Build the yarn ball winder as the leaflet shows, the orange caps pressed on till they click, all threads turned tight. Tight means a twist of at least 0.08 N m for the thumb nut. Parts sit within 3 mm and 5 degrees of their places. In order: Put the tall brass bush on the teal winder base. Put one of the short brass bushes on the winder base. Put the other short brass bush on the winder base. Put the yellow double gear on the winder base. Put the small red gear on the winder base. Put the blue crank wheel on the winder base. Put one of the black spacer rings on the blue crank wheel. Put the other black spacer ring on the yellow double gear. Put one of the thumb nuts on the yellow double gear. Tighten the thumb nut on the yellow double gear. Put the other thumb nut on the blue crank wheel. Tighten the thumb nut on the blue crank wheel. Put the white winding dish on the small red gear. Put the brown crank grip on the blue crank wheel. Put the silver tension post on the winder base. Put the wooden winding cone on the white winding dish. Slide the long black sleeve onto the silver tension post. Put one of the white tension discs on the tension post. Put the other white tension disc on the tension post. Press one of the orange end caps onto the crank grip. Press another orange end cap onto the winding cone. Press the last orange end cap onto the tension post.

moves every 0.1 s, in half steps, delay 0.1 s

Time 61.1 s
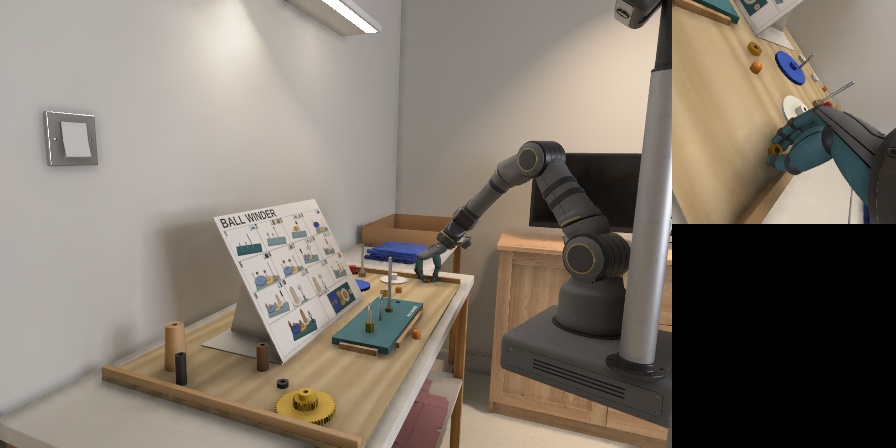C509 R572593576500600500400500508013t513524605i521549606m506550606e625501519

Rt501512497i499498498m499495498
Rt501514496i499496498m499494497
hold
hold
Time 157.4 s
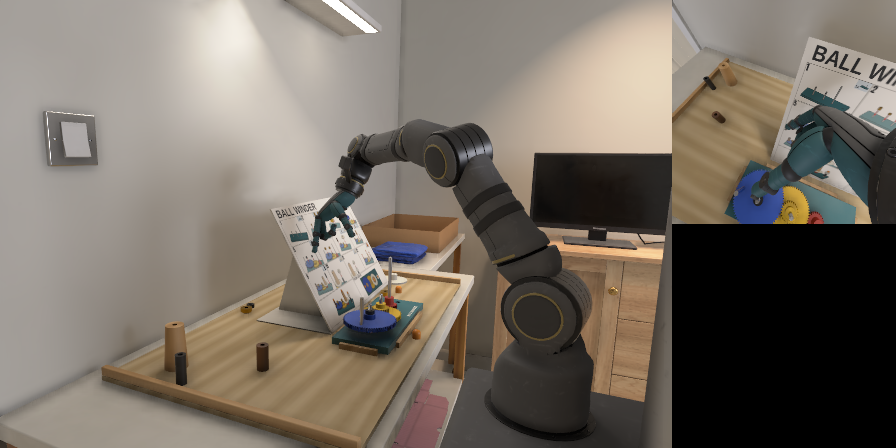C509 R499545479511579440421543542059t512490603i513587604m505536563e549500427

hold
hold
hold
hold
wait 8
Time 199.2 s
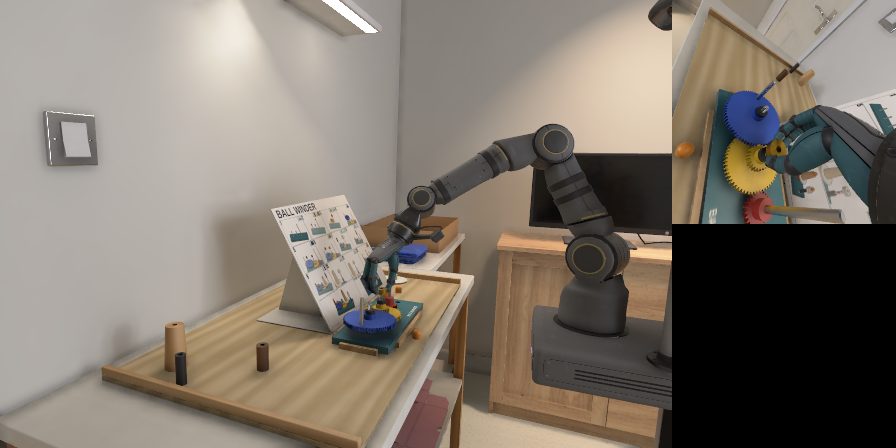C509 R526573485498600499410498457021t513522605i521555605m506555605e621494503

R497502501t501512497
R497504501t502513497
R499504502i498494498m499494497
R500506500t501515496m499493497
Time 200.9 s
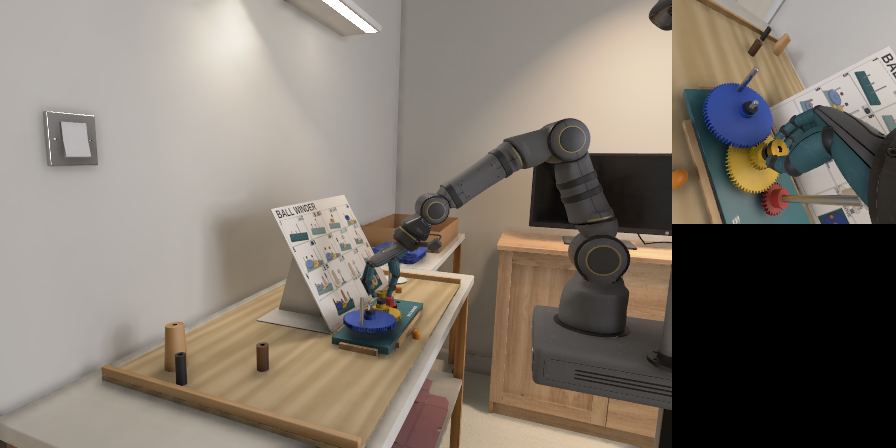C509 R527575485499600503400499502020t513522604i520555605m505554605e622491488

R497502501502560501500
R497502501501538503500
hold
hold
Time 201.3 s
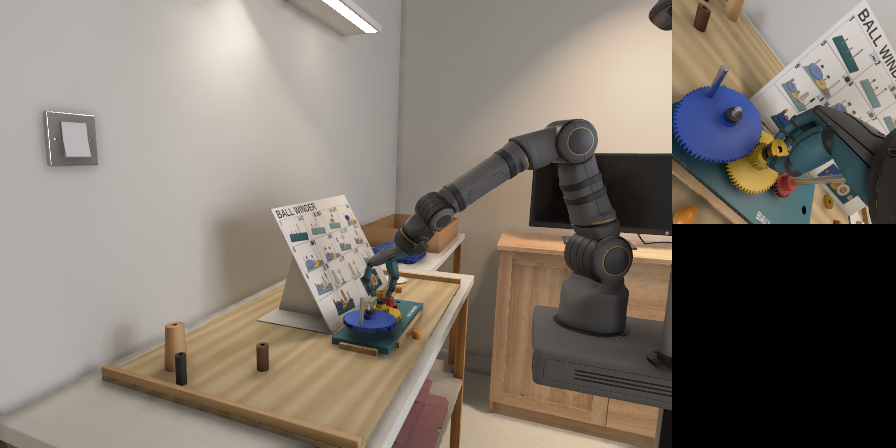C509 R526575485500600503408499539020t512522604i520555605m505555605e621492482

hold
Rt502512497i499495498m500494498
Rt501504499i500498499m500498499
Rt500499500i500501500m500501500
Rt500499500i500502500
Rt500499500i500502500m500502500
Rt500498500i500503500m500503500
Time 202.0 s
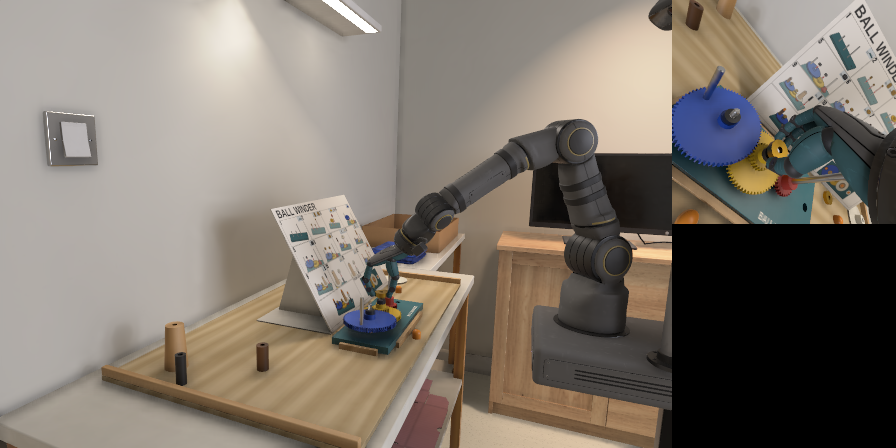C509 R526575485499600504409498541023t511520604i520556604m505556605e621492481

Rt501495500i500506501m500507500
Rt501494500m500507500
Rt501496500i500504500
Rt501499500i500502500m501502500
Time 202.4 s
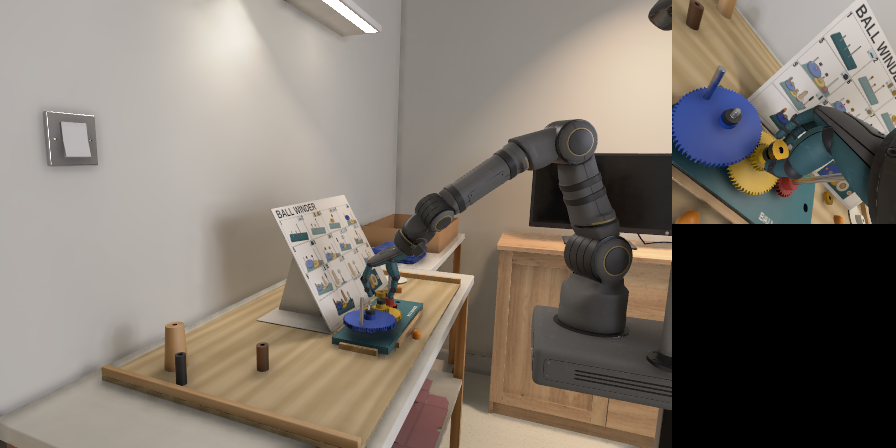C509 R526575485499600504409498541033t512516604i520561605m505562605e621492481

hold
hold
Ri500501500
R501496503496500499500
R497494503492500499500
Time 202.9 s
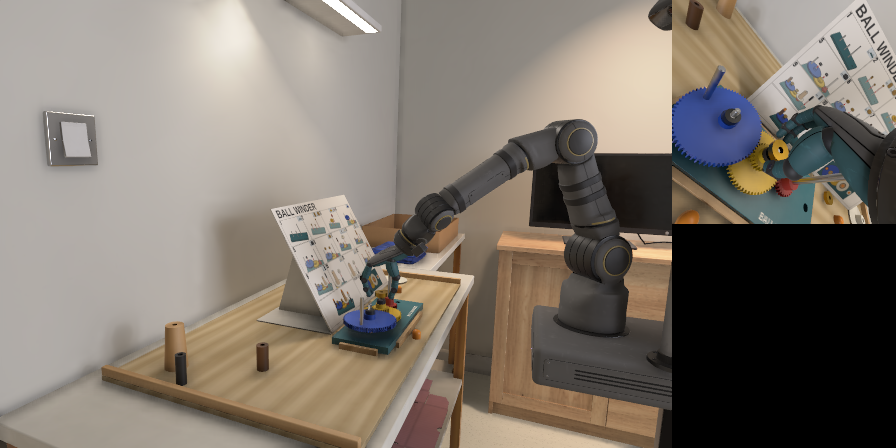C509 R526575485499600503409498541036t513515604i520563605m506564605e621492481

R485494501
R469498498
R463500498
R465500503t500502500
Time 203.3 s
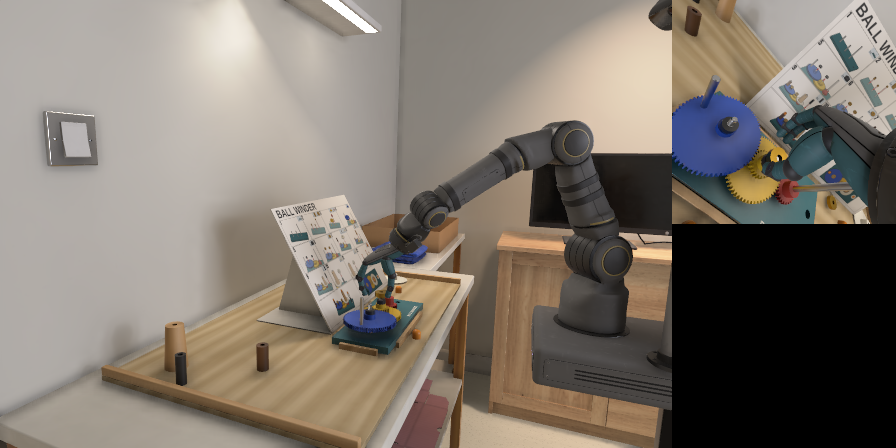C509 R523575485500600500409500541039t513512605i520564605m506564605e619493482

R470500513t499505499
R475500523t498506499
R485500531t497507499
R497500535t495506499
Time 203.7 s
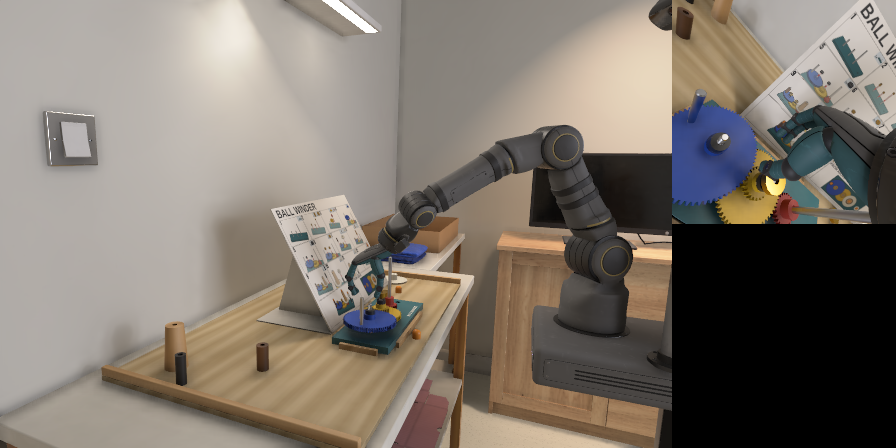C509 R517575486500600500409500541038t518513604i520564605m506564605e614495482

R510500533t493504500
R520502528t493500500
R528502516t494497501
R530500506t496495501
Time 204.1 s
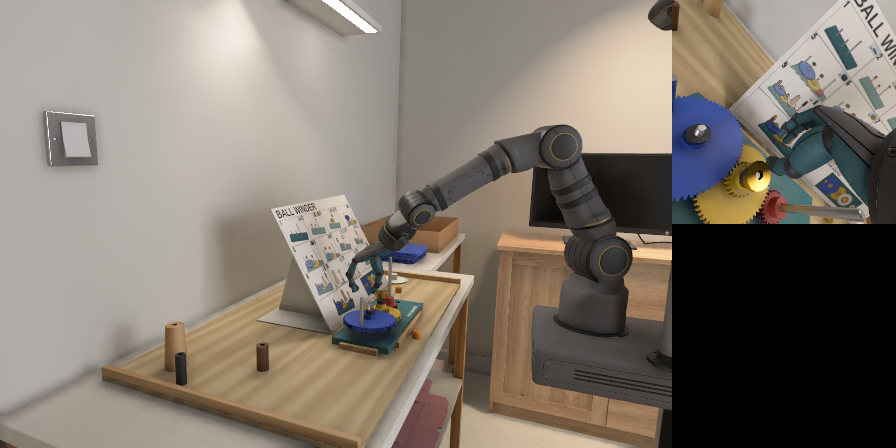C509 R519575491500600500409500541030t512521603i520564605m506564605e615495484

R528500492t498494501
R524500485t500494501
R514500477t502494501
R505498472t503494500
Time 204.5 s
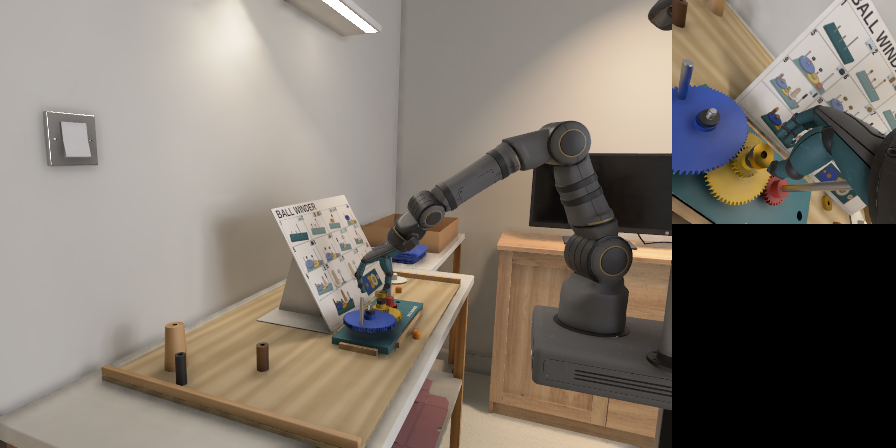C509 R524575490500600500409500541034t508517604i520564605m506564605e619493483

R492500472t504496500
R483500475t506498500
R473500487t506501500
R469500498t506504500
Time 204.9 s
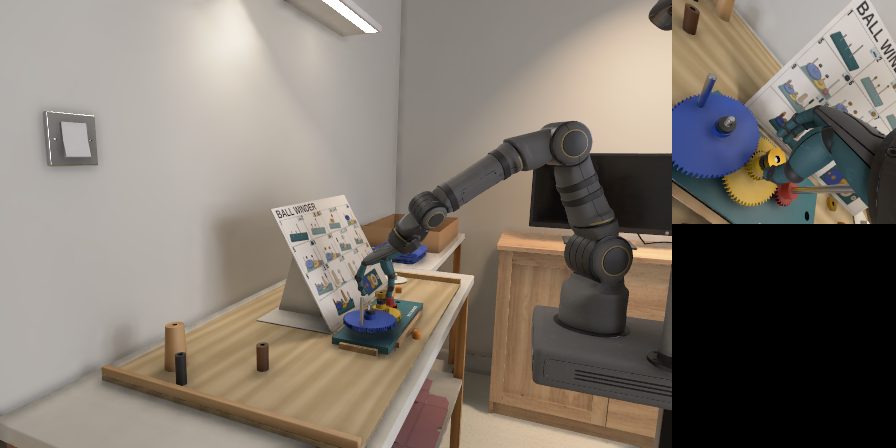C509 R523575485500600500409500541043t510508604i520564605m506564605e618493482

R469500511t504507500
R476500521t502509500
R486498529t499509500
R495498534t497508500
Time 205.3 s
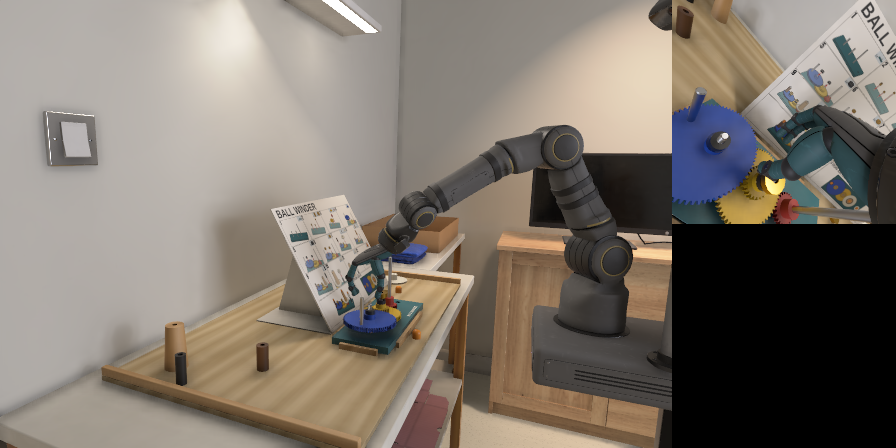C509 R518575486500600500409500541039t519512605i520564605m506564605e614495482

R508500534t494505499
R518502529t493502499
R528502518t493499500
R532500506t494495500
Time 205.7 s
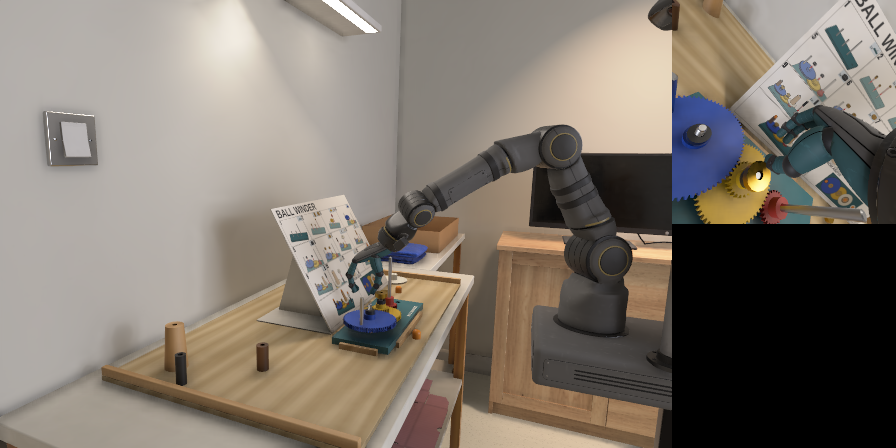C509 R519575491500600500409500541029t515522603i520564605m506564605e615495484

R530500493t496493501
R522500484t498492501
R512500477t500492501
R504500474t502493501
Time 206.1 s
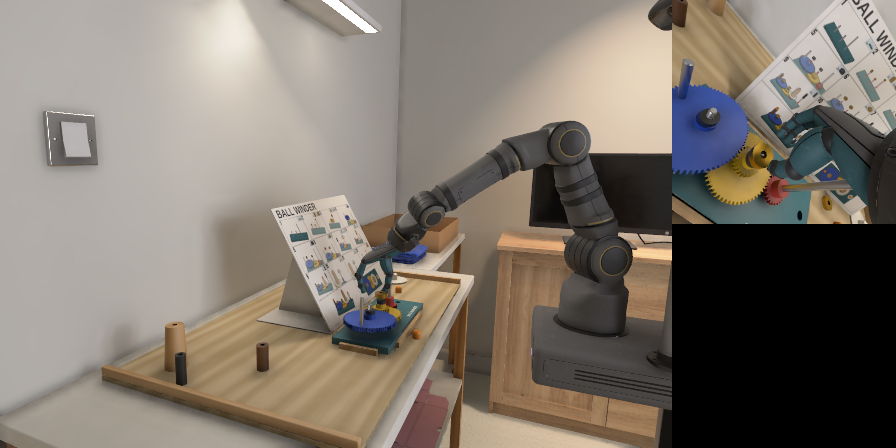C509 R524575490500600500409500541034t508517604i520564605m506564605e619493483

R501500479t504495501
Rt506498501
Rt506501500
Rt505502500
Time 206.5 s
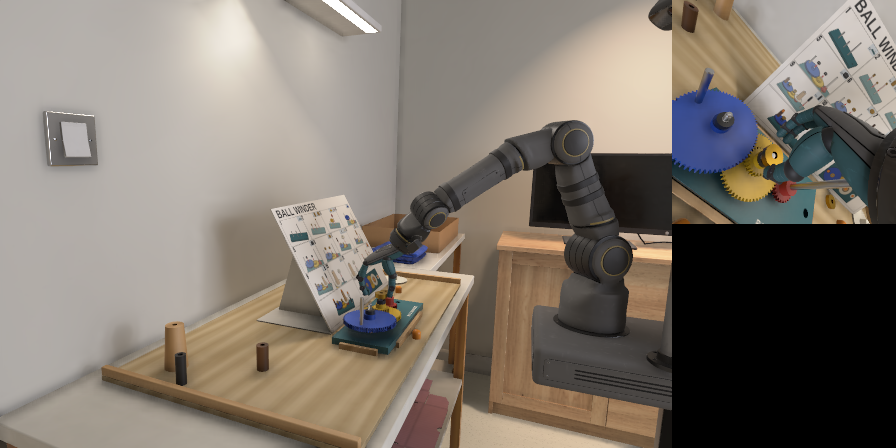C509 R524575487500600500409500541041t510510605i520564605m506564605e619493482

Rt504504500
R497498501t503505500
R491498495t502505500
R483500488t502506499
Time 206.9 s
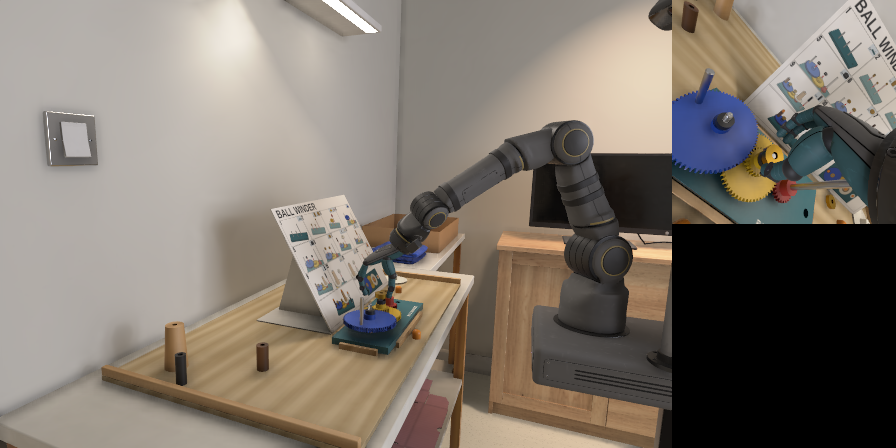C509 R524575487500600500409500541040t514511605i520564605m506564605e619493482

R474500489t501507499
R469500498
R471498511t499508499
R476498521
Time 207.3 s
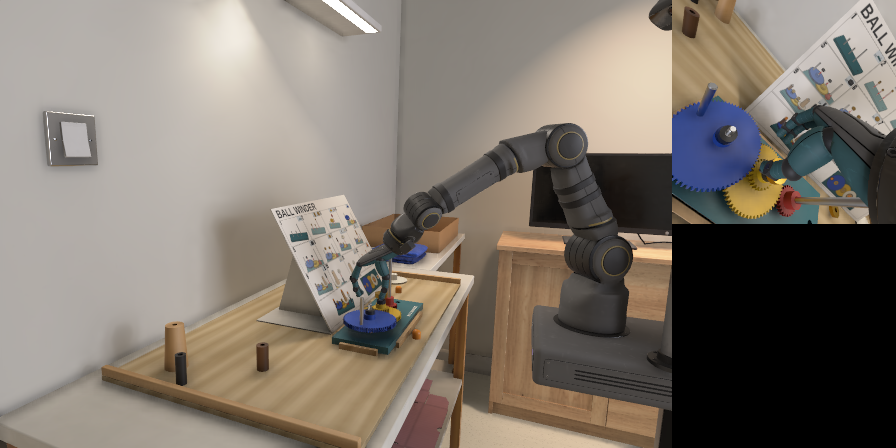C509 R520575485500600500409500541038t516513604i520564605m506564605e616494482

R486498529t497506500
R497500533t495503500
R508500532
R519500525t495498500
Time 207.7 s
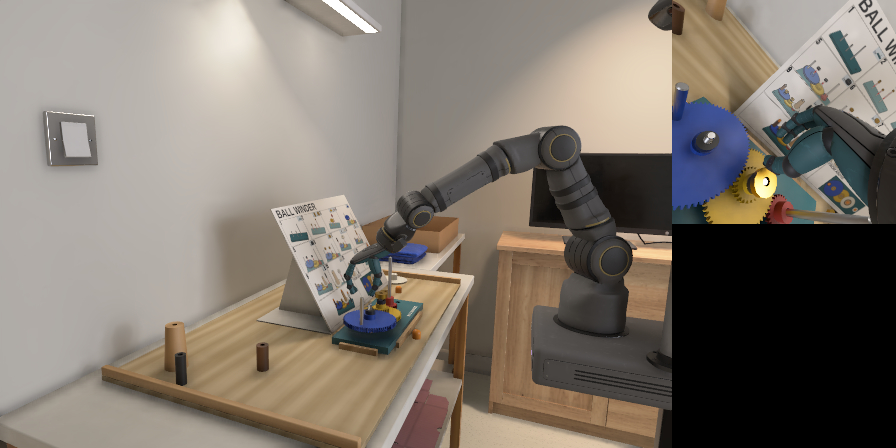C509 R517575489500600500409500541030t515521604i520564605m506564605e614495483

R527500515t496496500
R530500506t496495501
R527502494t498493501
R522500484t499493501
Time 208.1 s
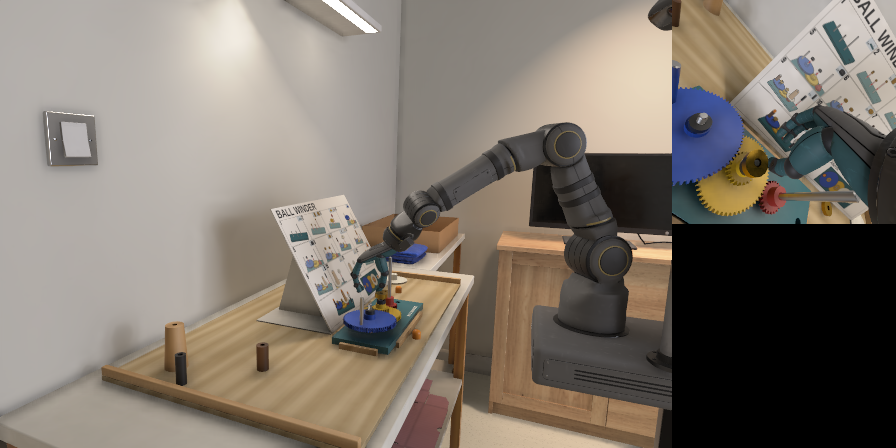C509 R522575492500600500409500541031t510520604i520564605m506564605e617494484

R513500475t501493501
R503498472t502494500
R492500472t504496500
R482500477t506499500
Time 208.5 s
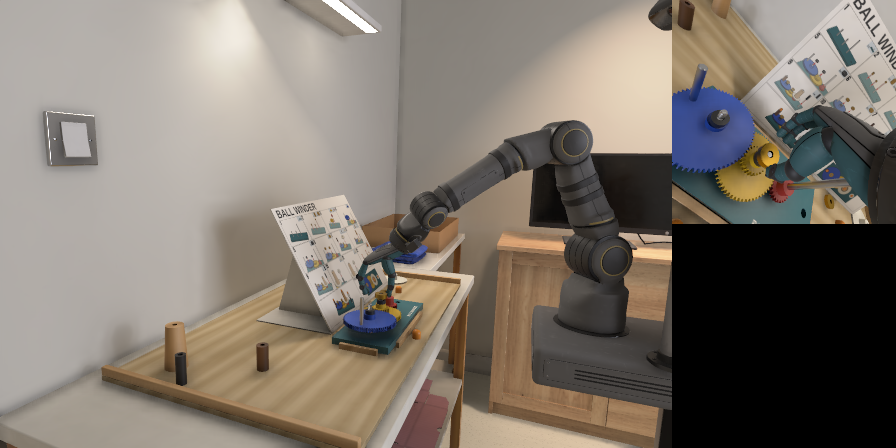C509 R524575488500600500409500541039t507512604i520564605m506564605e619493483

R473500485t507501500
R470500496t506504500
R472500509t504507500
R476498521t502508500
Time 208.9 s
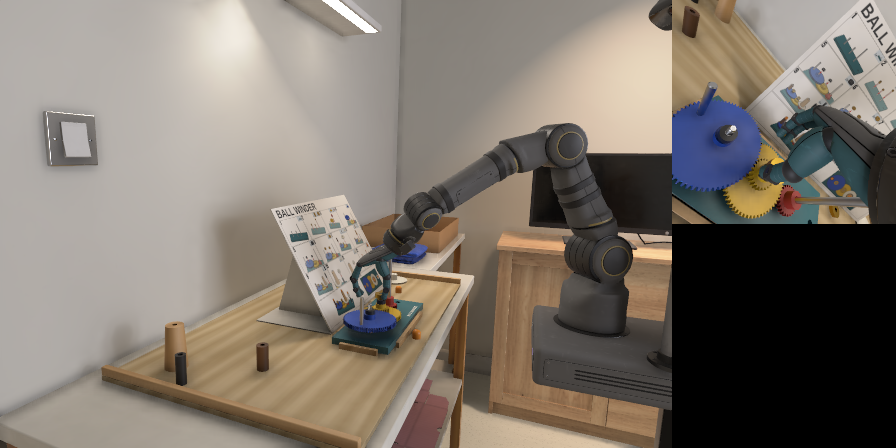C509 R520575485500600500409500541043t515508604i520564605m506564605e616494482

R486498529t499509500
R495500534t496508500
R508500532t494506500
R518502527t493502500
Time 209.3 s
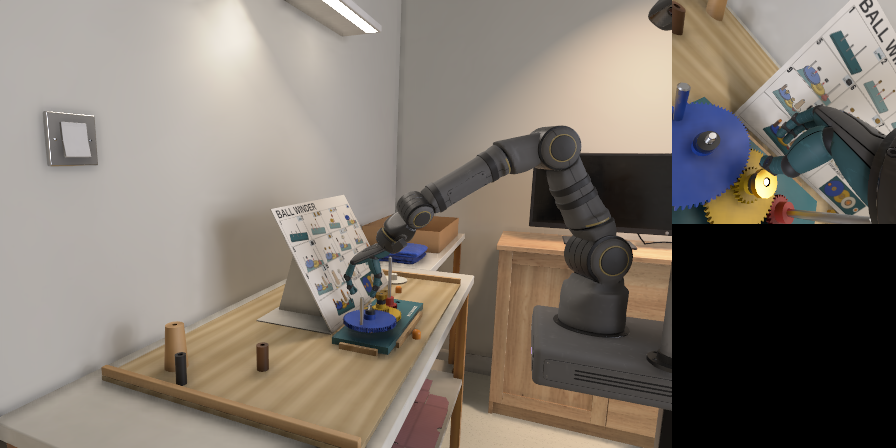C509 R517575489500600500409500541032t518519604i520564605m506564605e614495483

R526500517t493498500
R529500508t494495500
R529500495t496494500
R525500483t498493500
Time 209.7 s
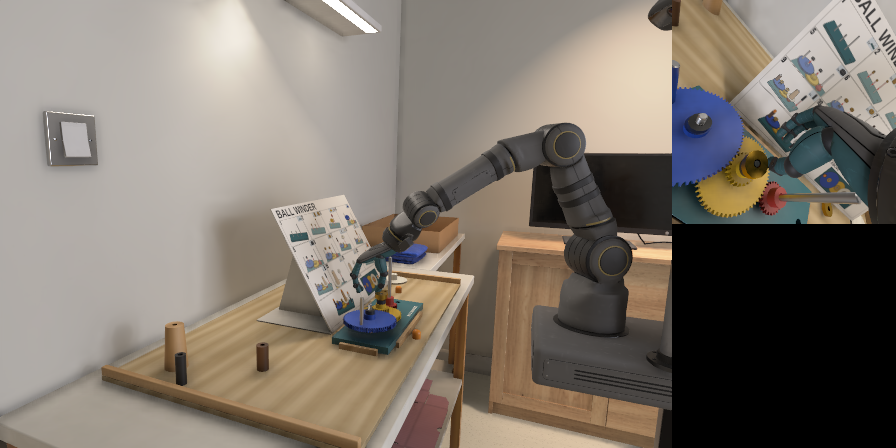C509 R522575492500600500409500541030t510521604i520564605m506564605e617494484

R515500475t500493500
R503500472t502493501
R492500472t504495501
R483500475t506498501
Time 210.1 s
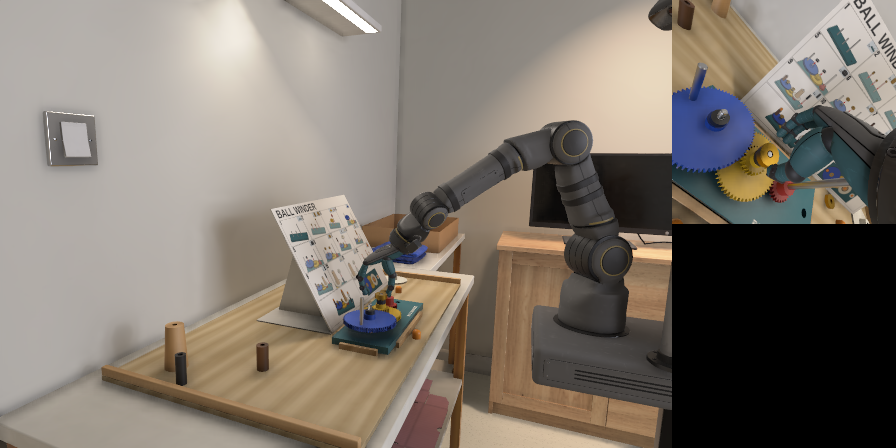C509 R524576488500600500409500541039t507512604i520564605m506564605e619493483

R473500487t507501500
R468498496t507504500
R468498496t505506500
R474498489t503510500
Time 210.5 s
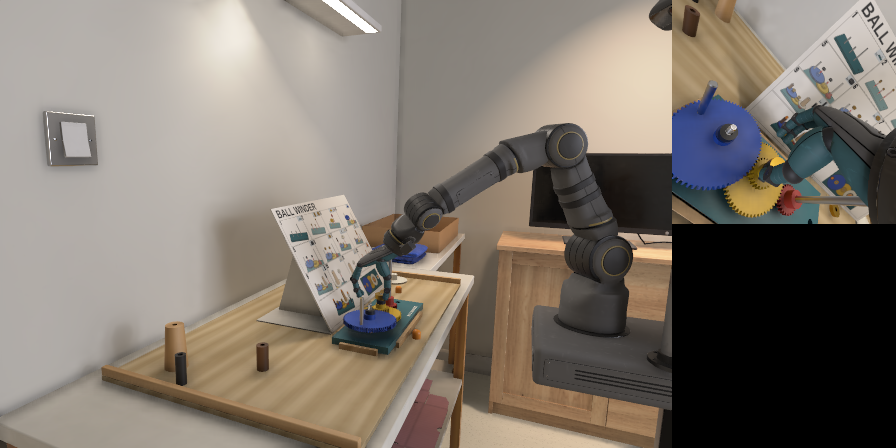C509 R520575485500600500409500541043t514508605i520564605m506564605e616494482

R503500486t500508500
R531500489t498504500
R547498505t497501500
R546498522t498499500
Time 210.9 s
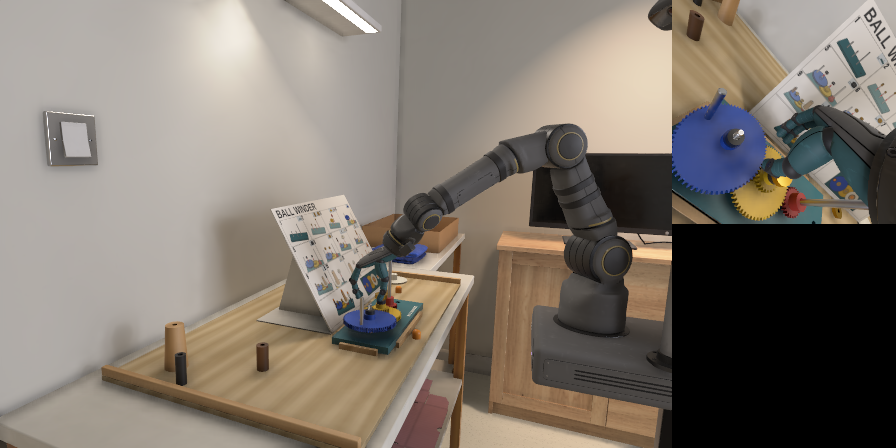C509 R521576482500600500409500541035t515516605i520564605m506564605e616494481

R530498523
hold
hold
hold
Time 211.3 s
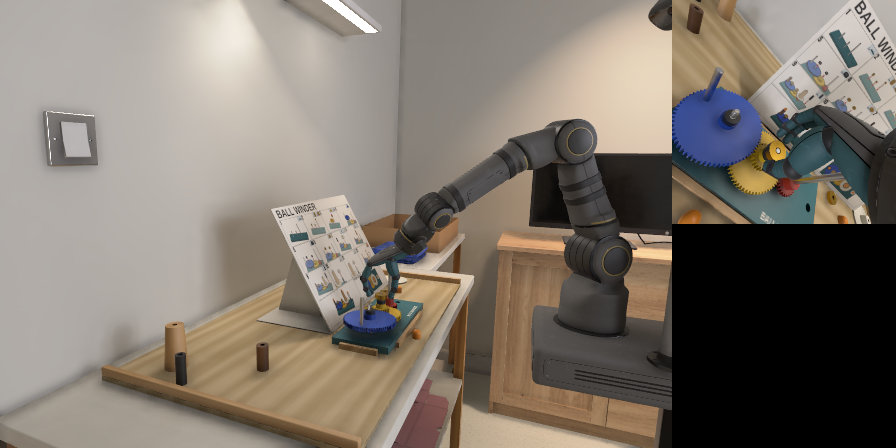C509 R526575485499600500409499541036t513515605i520564605m506564605e621492482

R503502503501474498500
R508502507501446498500
R509500511500426500500
R505498510500422500500
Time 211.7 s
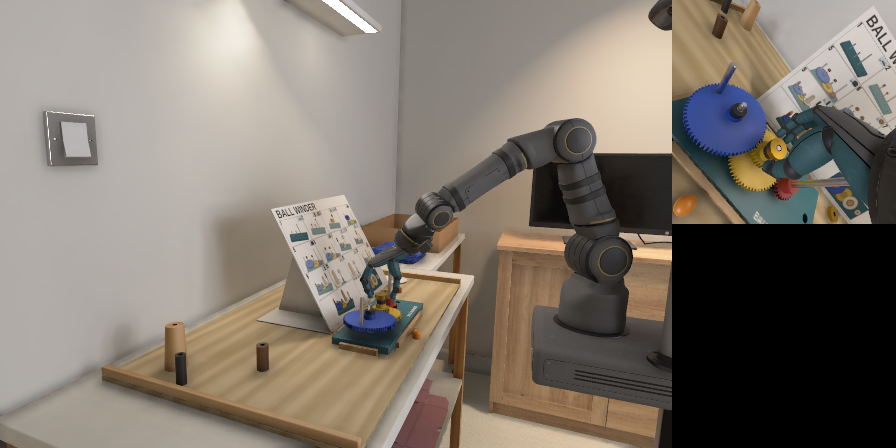C509 R527576486501600500402501521036t513515605i520564605m506564605e622492484

R500498506499422502500
R497496503497430501500
R497496501497456501500
hold
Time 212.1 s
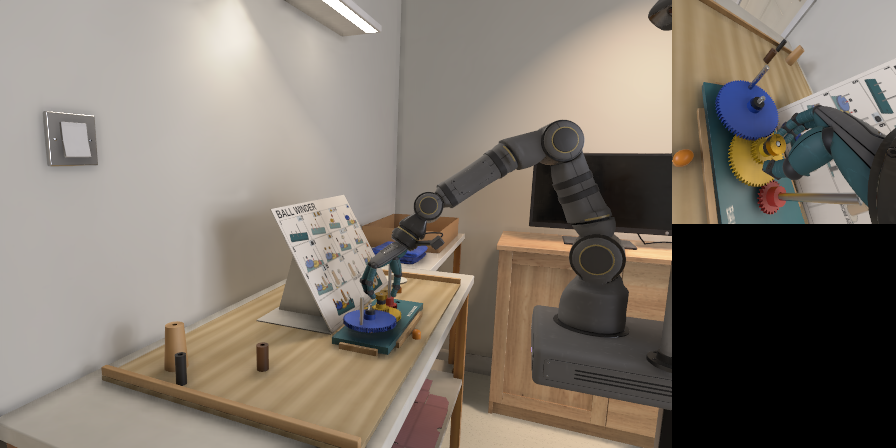C509 R528576487500600501403501475036t513515605i520564605m506564605e622492495

hold
R500500500
hold
Rt499505500i500496500m500496500
R499502502
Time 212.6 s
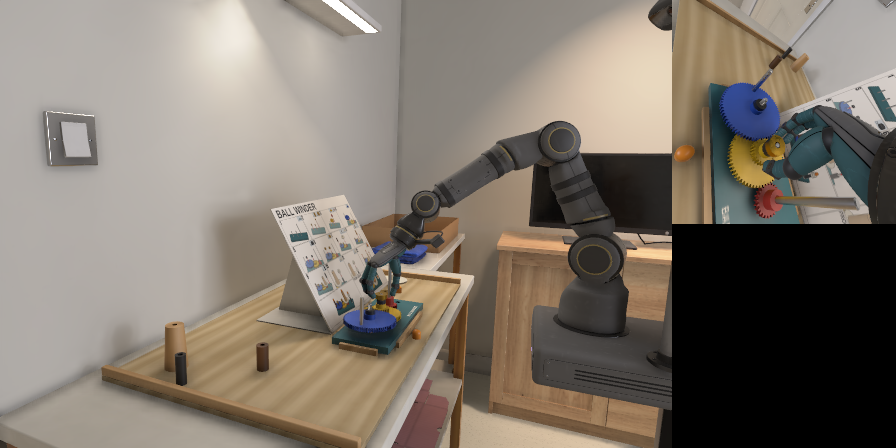C509 R528576486500600500404500471036t513515605i520564605m506564605e621493497

R499504502t500505500i500496500m500496500
Rt500505500i500501500m500496500
Rt500504500m500496500
Rt500505500m500501500
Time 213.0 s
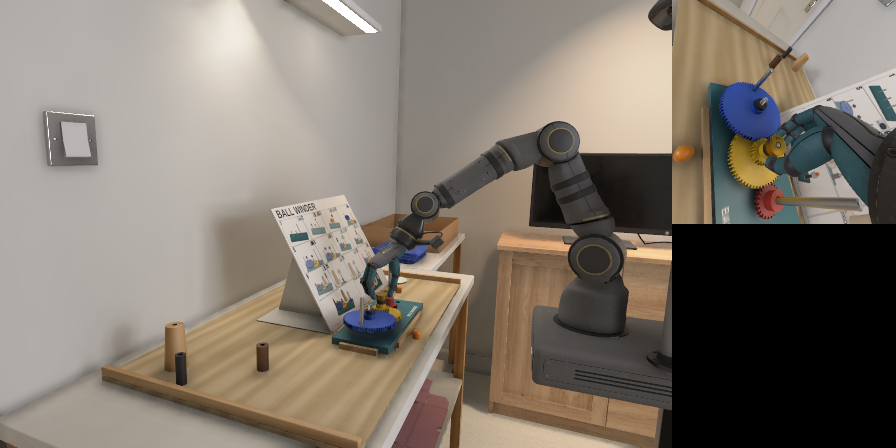C509 R527576486500600500404500471026t513521605i520562605m506559605e621493497

Rt500504500m500501500
Rt500504500
Rt500501499i500499500m500499500
Rt500505498i500497500m500496499
Rt501506498i500496500
hold
Rt501508498m500496499
Rt501509498i499496499m500495499
R500500500500510500500t501510497i499495499
R500500500500538500500t501511497i499494499m499494498
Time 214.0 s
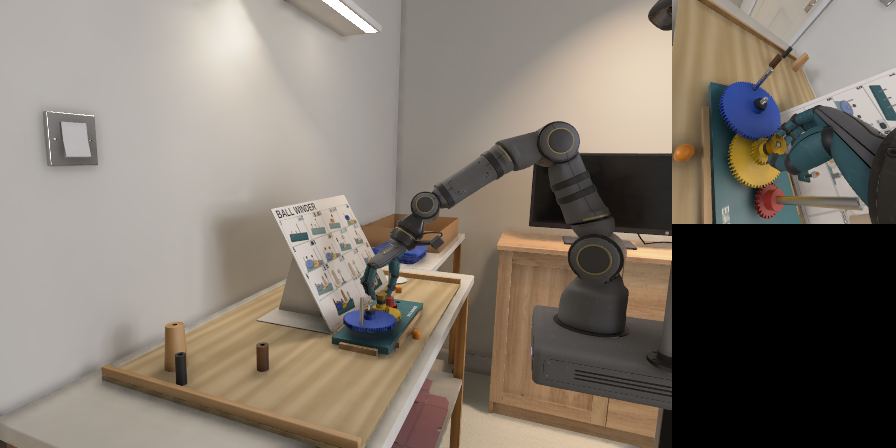C509 R527576487500600500404500471021t512526604i520562605m506558605e621493497

R503500499500562500500t502511497
R501498498500576500500t503512497i499494499
R501498498500580500500t504515495i499493498m500495498
R498498499500584500500
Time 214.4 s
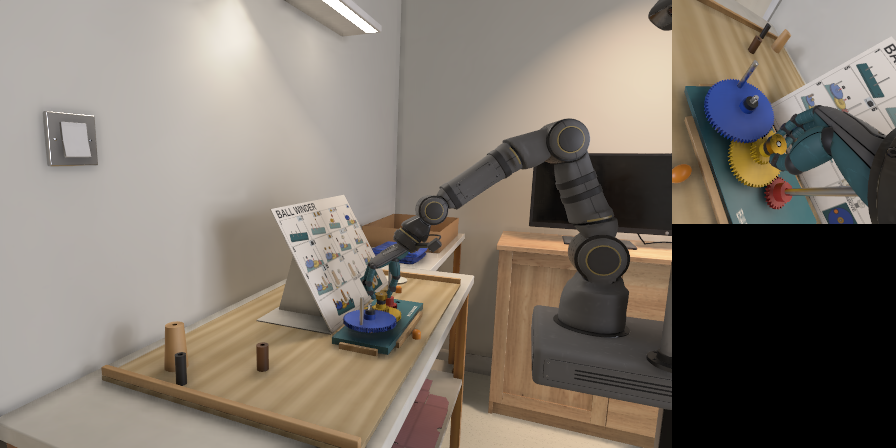C509 R528577486501600500400501503018t511527604i520561605m505556604e622491489

R498496499501588503500i499492498m500494498
R497496501501590503500t507514496
R497496501501590503500
R496498501502566501500
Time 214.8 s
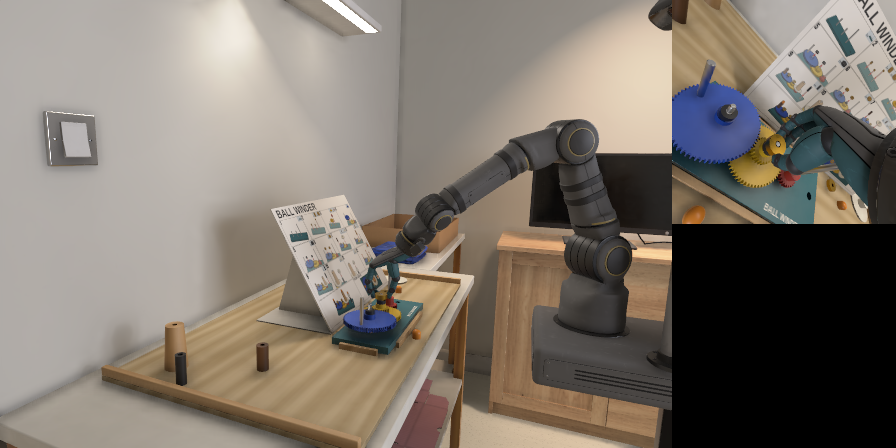C509 R528576486501600499416501554016t508528603i520560605m505554604e620492480

R494498498502534501500t510513496m500500501
Rm500499500
Rt512513496
hold
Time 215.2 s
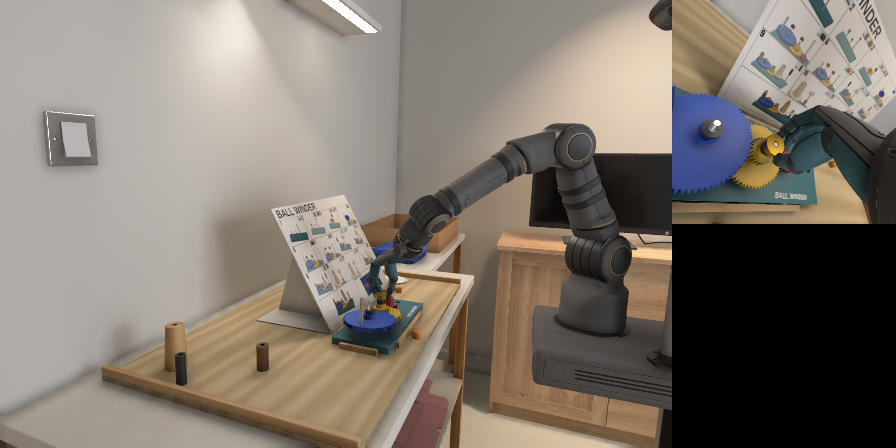C509 R528576487500600500435500576012t507530603i519557604m505551603e617494476

Rt510511497i499496500
Rt504505499i500498500m501500500
Rt500499500i500501500m500501500
Rt500499500m500502500
Rt501498500i500502500m500502500
Rt502498500i500503500m500503500
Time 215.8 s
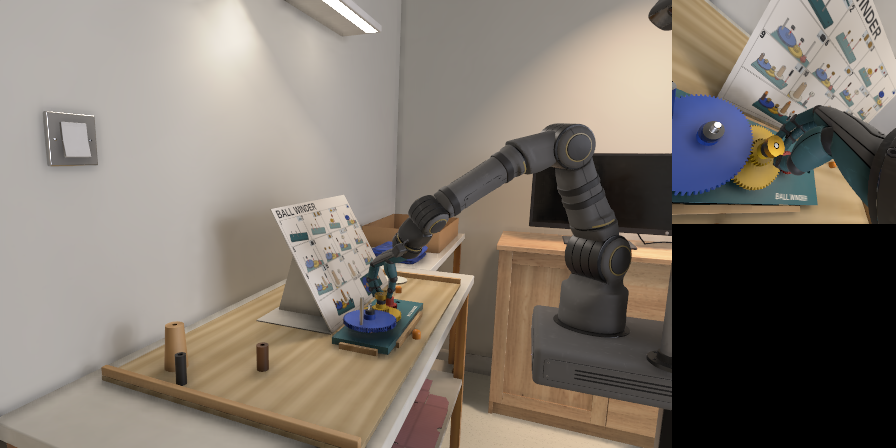C509 R528576486500600500435500576015t505528603i519558605m505552603e617494476

Rt503495500i500505500m500505500
Rt506486500i500510500m500513501
Rt508484501m500511502
Ri500504501
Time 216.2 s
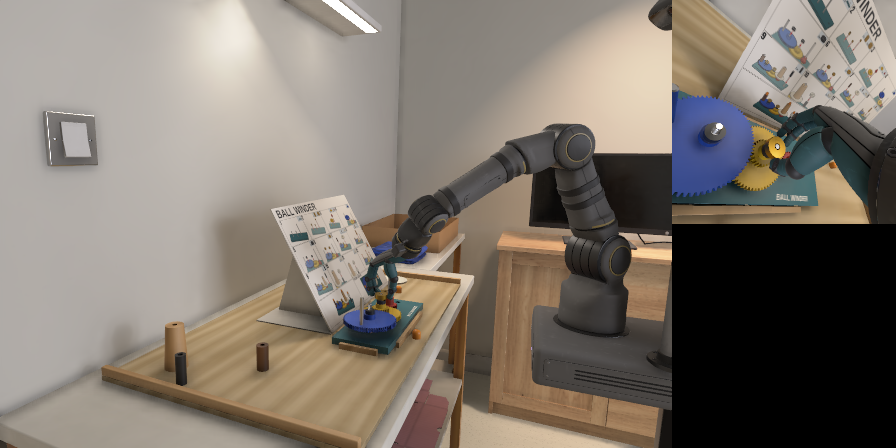C509 R527576486500600500435500576032t509519604i519566605m505561604e617494476

Rt503496500i500500501
Rt500501500i500497500
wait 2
R499498502
R499488502
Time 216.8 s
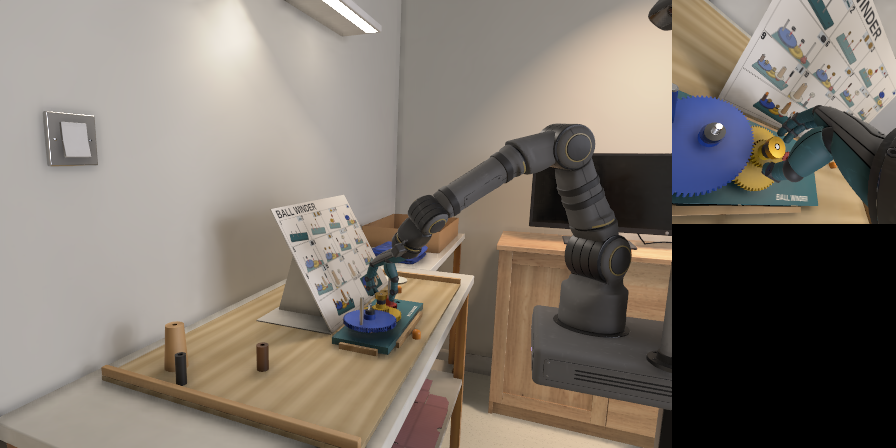C509 R527576486500600500435500576040t513512604i519566605m505565605e617494476

R499476504
R493462508500486500500
R485454518500468500500
R476450528500444500500
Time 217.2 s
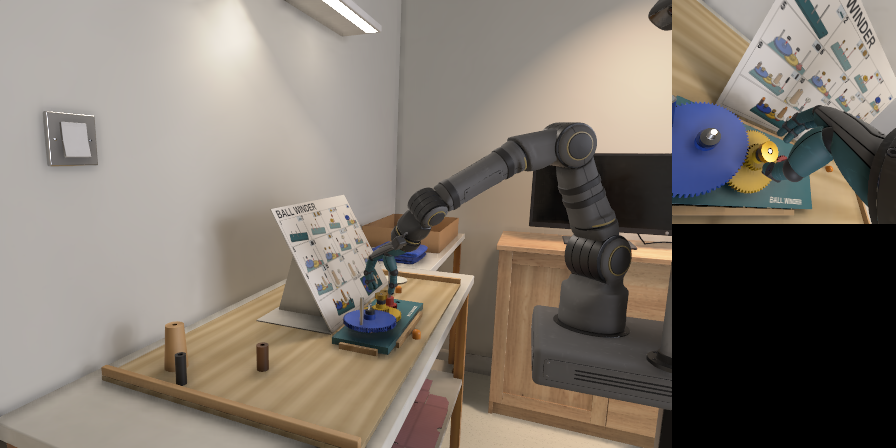C509 R527571487500600500431500573040t513512604i519566605m505565605e618494477

R467448535498428499500
R465452543500418500500
R466456550499416502500
R478472560499416502500
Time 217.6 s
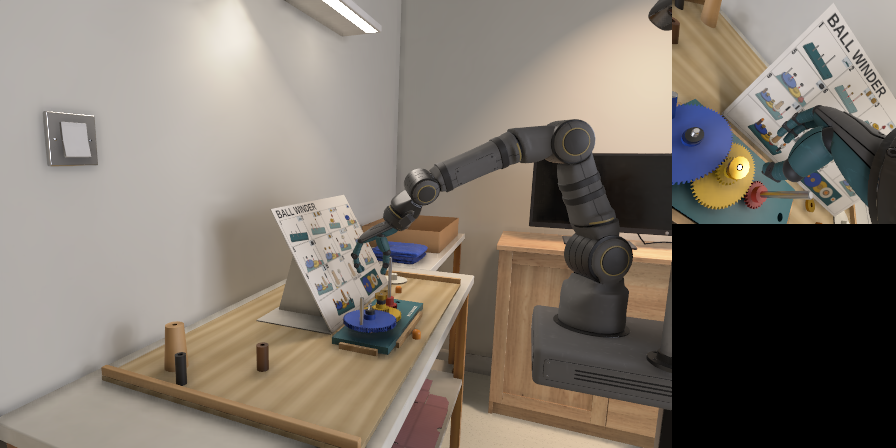C509 R521563493501600500406501535040t513512604i519566605m505565605e621492483

R490488568499416502500
R508510583500414500500
R521530594498414499500
R537548605497416501500
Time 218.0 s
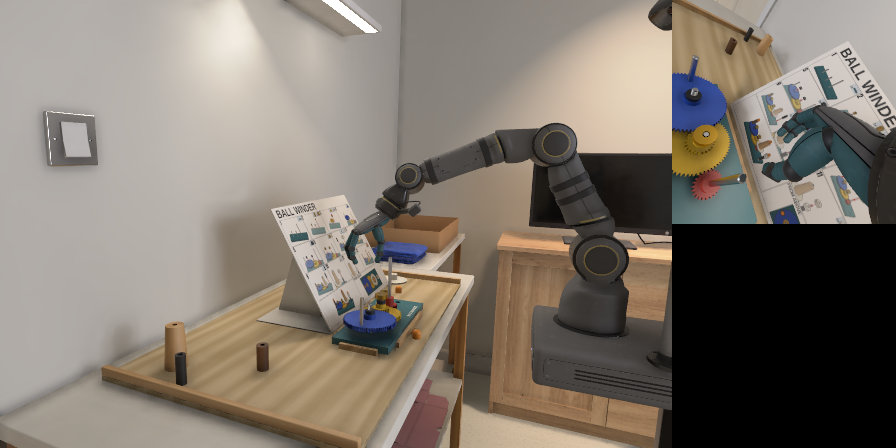C509 R520561506501600501402501481040t513512604i519566605m505565605e619493494

R545562610497418501500
R553570613497422501500
R554572611498422499500
R552568604500428500500
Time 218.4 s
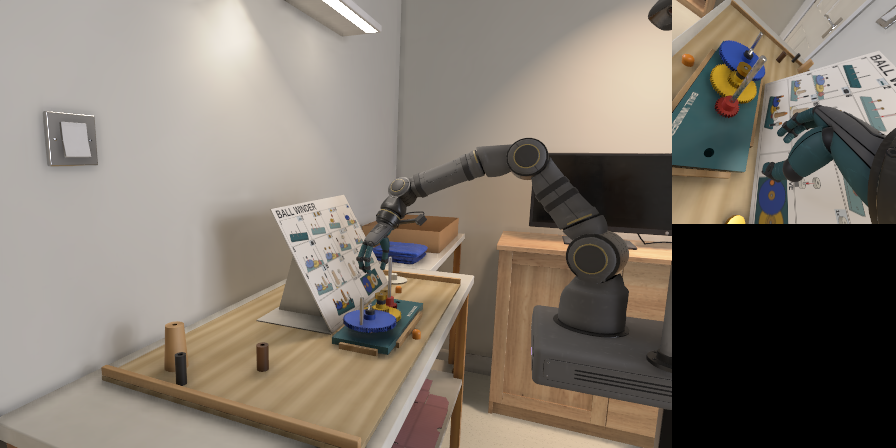C509 R528573526500600500424500435040t513512604i519566605m505565605e614501511

R547562592500436500500
R536546569500452500500
R524532548500468500500
R513516525500482500500
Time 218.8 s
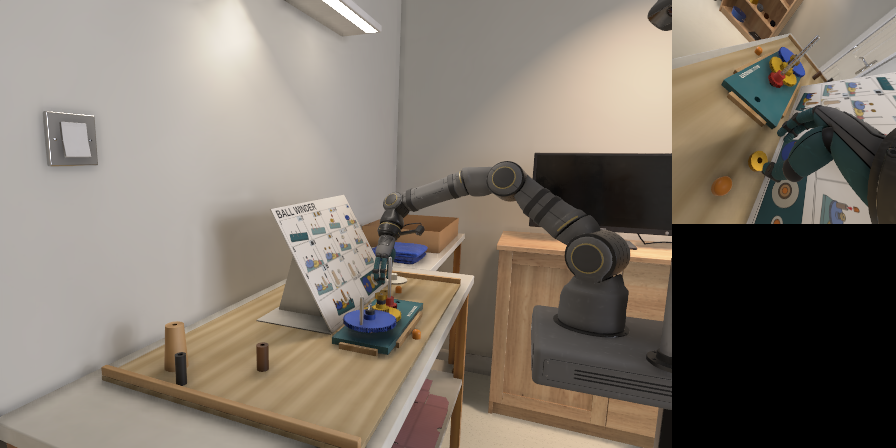C509 R536583542500600500454499411040t513512604i519566605m505565605e609515525

hold
hold
hold
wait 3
R497508495
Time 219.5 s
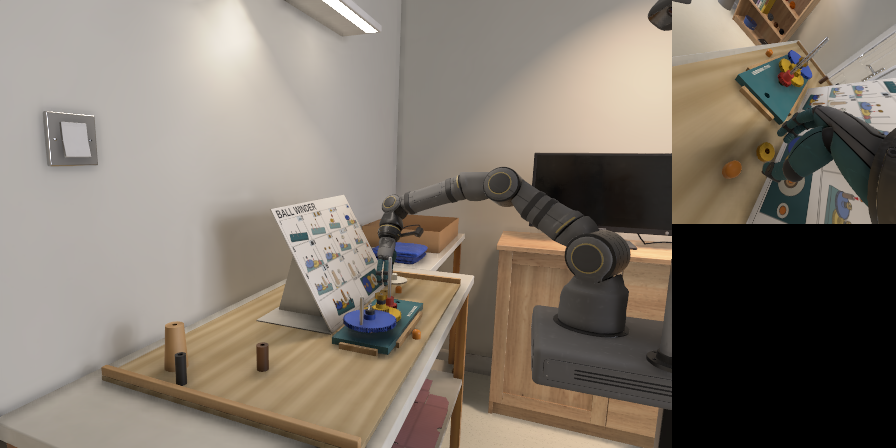C509 R537585544500600500458499409040t513512604i519566605m505565605e608519527

R495516490
R495530490
R496536494
R498534499
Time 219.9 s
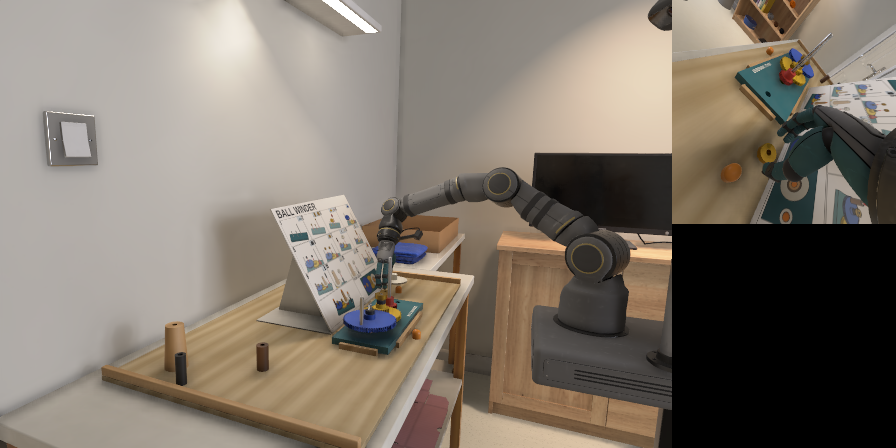C509 R536587543500600499458499409040t513512604i519566605m505565605e607519527

R500524500
R500512500
hold
hold
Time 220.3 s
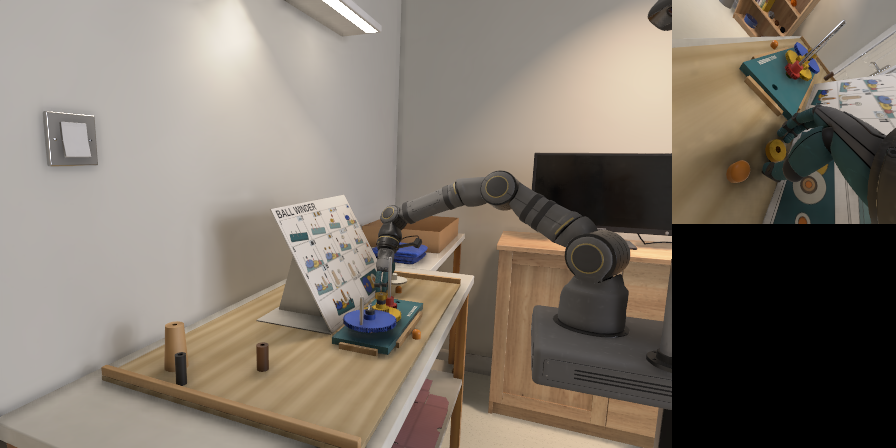C509 R536592543500600499458499409040t513512604i519566605m505565605e606521528

hold
Rt500505500i501496500m500495500
hold
Rt500505500i500496500
Rt500504500i500496500m500496500
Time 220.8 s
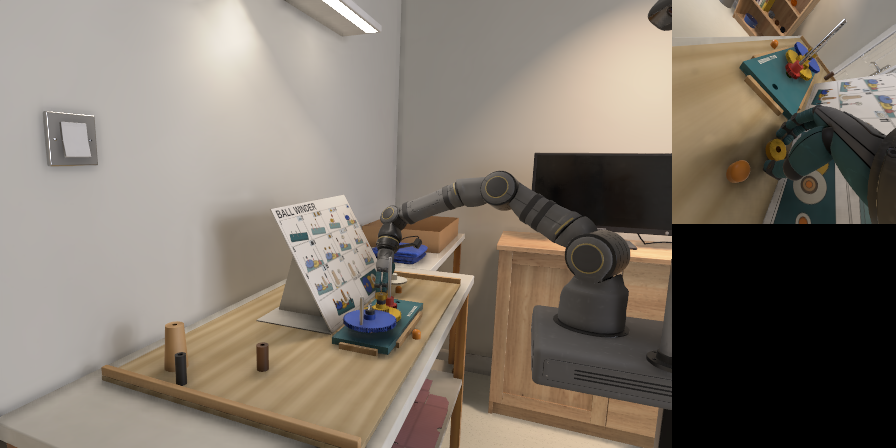C509 R536593543500600500458499409033t513516604i520562605m505561605e606521528

Rt500503500i500496500m500496500
Rt500503500i500496500m500496500
Rt500504500i500496500m500496500
Rt500504500i500496500m500496500
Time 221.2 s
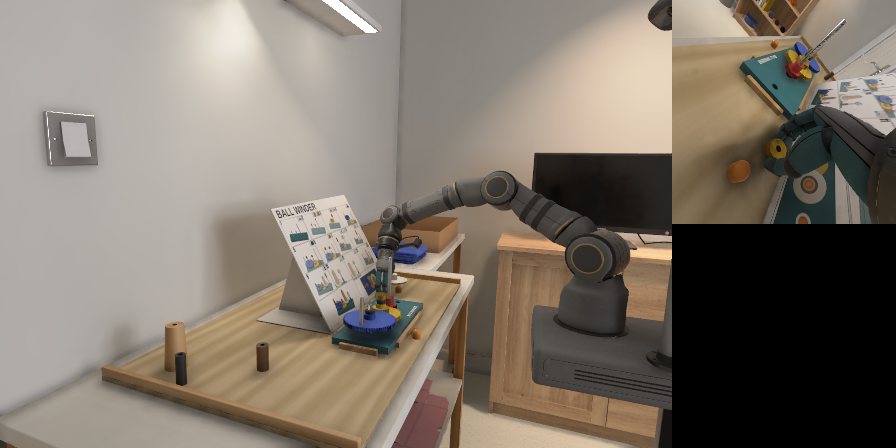C509 R536592543500600500458499409025t513519604i520558605m505557605e606521528

Rt500499500i500496500m500496500
Rt500501500i499500500m501500500
Rt501508499i499498500m500498499
Rt501515497i499496499m500496498
Rt501518495i499493498m500493497
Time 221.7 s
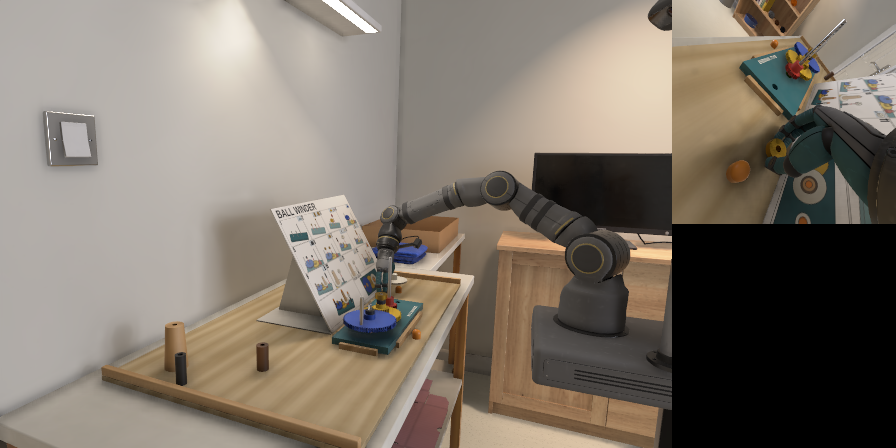C509 R536592543500600500458499409022t513521605i520556605m505555605e606521528

Rt501515495m500493497
Rt501516495i499491497m500491497
hold
hold
